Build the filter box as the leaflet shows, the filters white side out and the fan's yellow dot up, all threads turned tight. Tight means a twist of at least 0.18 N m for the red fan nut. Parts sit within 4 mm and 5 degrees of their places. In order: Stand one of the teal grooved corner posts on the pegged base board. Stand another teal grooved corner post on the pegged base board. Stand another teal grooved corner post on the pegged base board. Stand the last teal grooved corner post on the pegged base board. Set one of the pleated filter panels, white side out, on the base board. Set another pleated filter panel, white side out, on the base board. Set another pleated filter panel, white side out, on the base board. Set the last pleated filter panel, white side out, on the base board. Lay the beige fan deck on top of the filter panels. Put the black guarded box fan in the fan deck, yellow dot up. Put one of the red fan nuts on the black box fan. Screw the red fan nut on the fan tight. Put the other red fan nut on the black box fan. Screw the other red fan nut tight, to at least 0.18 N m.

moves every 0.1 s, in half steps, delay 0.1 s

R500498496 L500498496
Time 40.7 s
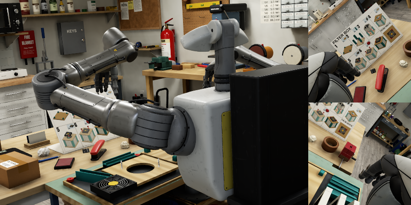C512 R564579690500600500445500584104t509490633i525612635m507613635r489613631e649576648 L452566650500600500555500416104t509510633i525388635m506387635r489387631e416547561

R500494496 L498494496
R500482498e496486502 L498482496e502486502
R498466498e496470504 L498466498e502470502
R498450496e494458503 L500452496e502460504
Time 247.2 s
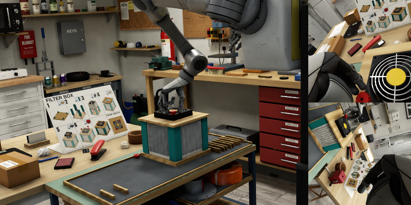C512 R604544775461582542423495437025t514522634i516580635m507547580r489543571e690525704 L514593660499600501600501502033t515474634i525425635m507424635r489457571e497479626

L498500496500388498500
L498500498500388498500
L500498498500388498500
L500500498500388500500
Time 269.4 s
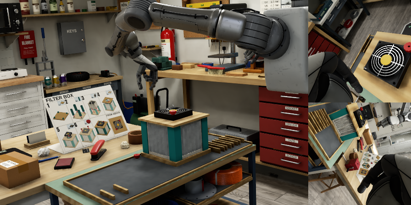C512 R629566796461582542422496437025t514522634i516580635m507547580r489543571e714548725 L487572691481598506405483473017t515473634i516426635m507453581r489457571e491491605

hold
hold
L489502489499486494500
L482504482495470488500
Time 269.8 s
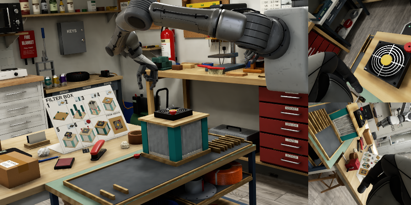C512 R629566796461582542422495437025t514522634i516580635m507547580r489543571e714548725 L487572691481598506405483473017t515473634i516426635m507453581r489457571e490492605

L476506478493464483500
L476506478493464483500
L474508476493464485500
L476506476493464485500
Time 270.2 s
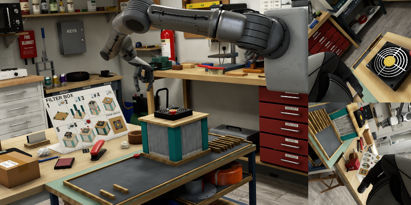C512 R629566796461582542422495437025t514522634i516580635m507547580r489543571e714548725 L483573687491600498414491450017t515473634i516426635m507453581r489457571e488494600

L476508476493464485500
L474508476493464483500
L474508476493464483500
L474510474491464483500e495510486
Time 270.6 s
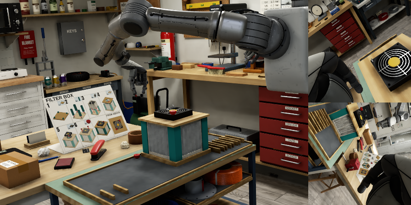C512 R629566796461582542422495437025t514522634i516580635m507547580r489543571e715548725 L478575682504600492429497430017t515473634i516426635m507453581r489457571e486497595

L474512474491464483500
L474516474493464485500
L476532474495468486500
L478550476495474488500
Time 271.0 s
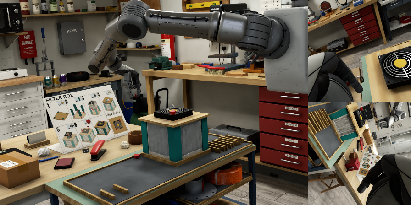C512 R629566796461582542422495437025t514522634i516580635m507547580r489543571e714548725 L473578678518598489449500414017t515473634i516426635m507453581r489457571e484500591

L485576485497482492500
L493596491498490496500
L501612494
L500614496
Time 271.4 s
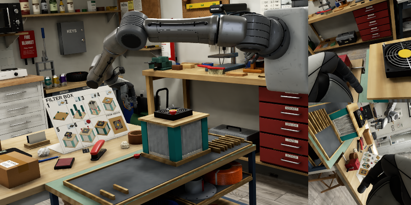C512 R629566796461582542422496437025t514522634i516580635m507547580r489543571e714548725 L471595675525596489459500409017t515473634i516426635m507453581r489457571e483513592

L502616498
L500614498
L502610496
L502602496
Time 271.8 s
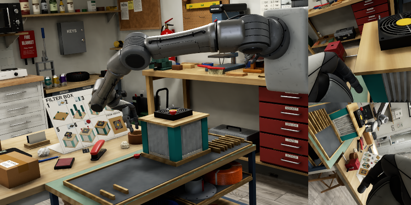C512 R629566796461582542422496437025t514522634i516580635m507547580r489543571e714548725 L471619675526596489459500409017t515473634i516426635m507453581r489457571e486531597

L502578498
L500550498
L500524498
hold
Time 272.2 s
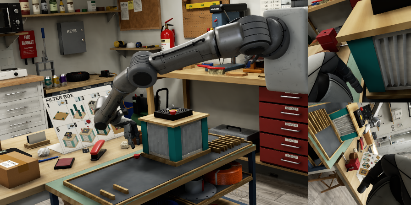C512 R629566796461582542422496437025t514522634i516580635m507547580r489543571e714548725 L471634675525596489459500409017t515473634i516426635m507453581r489457571e490543600

hold
hold
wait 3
L502496498
hold
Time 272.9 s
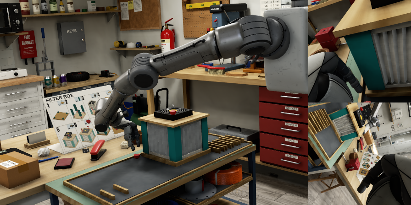C512 R629566796461582542422495437025t514522634i516580635m507547580r489543571e714548725 L471635675525596489459500409017t515473634i516426635m507453581r489457571e490543600

hold
hold
L500508496
L501518494
L503528494
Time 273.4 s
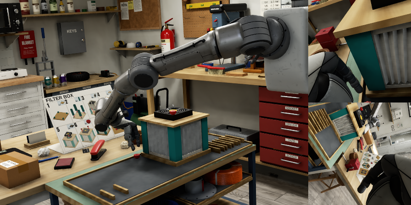C512 R629566796461582542422495437025t514522634i516580635m507547580r489543571e714548725 L471636675525596489459500409017t515473634i516426635m507453581r489457571e490545601

L502532496502500500500
L502532496
L502526496
L502516498
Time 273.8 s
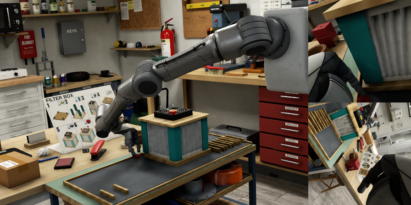C512 R629566796461582542422495437025t514522634i516580635m507547580r489543571e714548725 L471642675525596490459501409017t515473634i516426635m507453581r489457571e494552603

L502510496
hold
L502500496
hold
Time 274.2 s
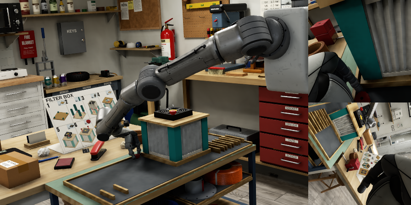C512 R629566796461582542422495437025t514522634i516580635m507547580r489543571e714548725 L471644675525596490459501409017t515473634i516426635m507453581r489457571e495554604

Lt501496500i500503500
Lt501495500i500505500
Lt501495500i500505500
Lt501496500i500505500
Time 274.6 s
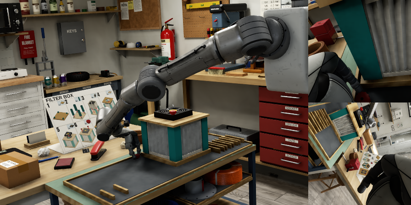C512 R629566796461582542422495437025t514522634i516580635m507547580r489543571e714548725 L471645675525596490459501409012t515469634i516429636m507453580r489457571e495554604

Lt500496499i500505499m500500499
Lt500491497i501510497m500500497r500500497
Lt501486496i502514495m500500496
Lt501486496r500500497
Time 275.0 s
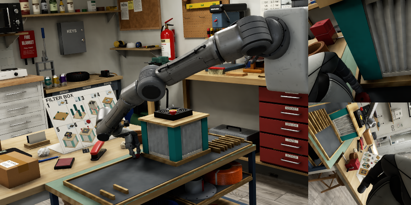C512 R629566796461582542422495437025t514522634i516580635m507547580r489543571e714548725 L471644675525596490459501409010t515469634i516431635m507453578r489457569e495554604

Lt501485496i502513496m500500497r500500497
Lt501485496m500500497r500500497
L502496496t501485496m500500497r500500497
L502492496t501485496m500500497r500499497
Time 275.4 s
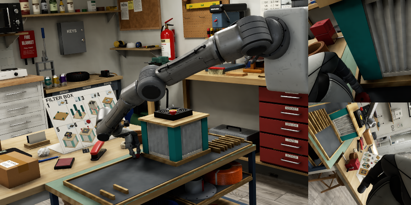C512 R629566796461582542422495437025t514522634i516580635m507547580r489543571e714548725 L471644675525596490459501409010t515469634i516431635m507453574r489457565e495554604

L503484494t501485496m500500497r500499497
L503474494t501485496m500500497r500499497
L500464496t501485496m500500497r500499498
L502456496t501485496m500499497e482456494
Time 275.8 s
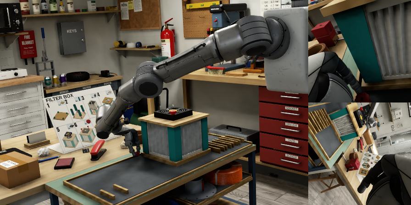C512 R629566796461582542422495437025t514522634i516580635m507547580r489543571e714548725 L471640675525596490459501409010t515468634i516431635m507453570r489455561e492549602

L502456496t501485496r500498499
L500464496t501485496
L502478496t501485496m500499499
Lt501485496
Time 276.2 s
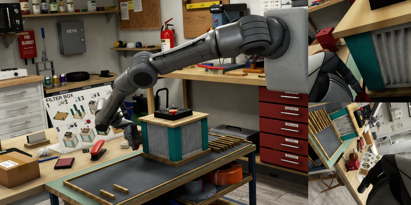C512 R629566796461582542422495437025t514522634i516580635m507547580r489543571e714548725 L471633675525596490459501409011t515468634i516431635m507452568r489453560e489540600

Lt501485496
Lt501485496
Lt501485496
L500490496t501485496
L500476496t501485496
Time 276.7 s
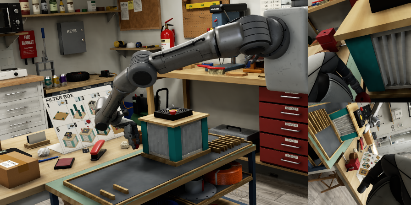C512 R629566796461582542422495437025t514522634i516580635m507547580r489543571e714548725 L471633675525596490459501409011t515468634i516431635m507451567r489453560e489540599

L500452498t501485496
L500426498t500485496
L500404496t500485496
L500390496t500485496
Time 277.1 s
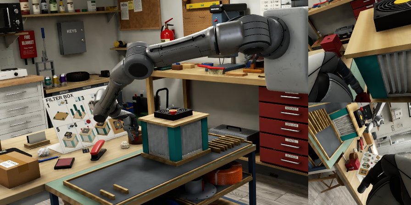C512 R629566796461582542422495437025t514522634i516580635m507547580r489543571e714548725 L471619675524596490459501409011t515468634i516431635m507451567r489453560e485528595

L500384496t500485496
L500382496t500485496
L500382496t500485496
L500380498t500485496e503424492
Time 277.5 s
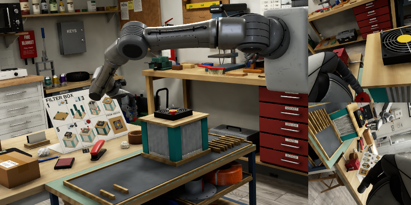C512 R629566796461582542422495437025t514522634i516580635m507547580r489543571e714548725 L471596675524597490459501409011t515468634i516431635m507451567r489453560e483511590

L502382498t500485496
L500382496t500485496
L500382496t500485496
L500382496t500485496
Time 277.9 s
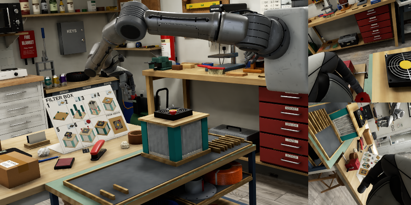C512 R629566796461582542422495437025t514522634i516580635m507547580r489543571e714548725 L471571675524596490459501409011t515468634i516431635m507451567r489453560e484495586

L504384498t500485496
L512388503t500485496
L527400511t500485496
L548416522t500485496e519450514
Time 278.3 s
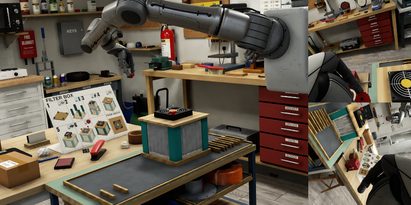C512 R629566796461582542422496437025t514522634i516580635m507547580r489543571e714548725 L473549676525596490459501409011t515468634i516431635m507451567r489453560e487484584

L569436532t500485496
L587456542t500485496
L596476547t500485496
L602490549t500485496
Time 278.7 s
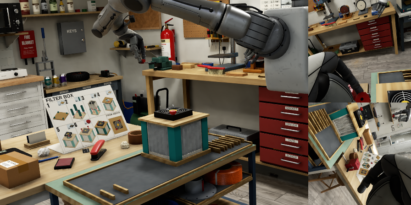C512 R629566796461582542422495437025t514522634i516580635m507547580r489543571e714548725 L490539685524596490459501409011t515468634i516431635m507451567r489453560e491475587

L600508549t500485496
L596524547500500498500t500485496
L583546540t500485496
L564566530500500500500t500485496
